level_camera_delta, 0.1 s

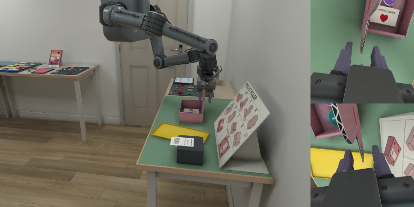R 263 442 1151, 3 99 14, 98 0 -17, 40. L 311 446 1441, -6 94 -33, -99 -1 17, 40. Base. Camera 605, 0 37 93, 100 1 0

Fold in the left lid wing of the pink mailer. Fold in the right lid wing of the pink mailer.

R500500500500500500460 L500500500500500500461
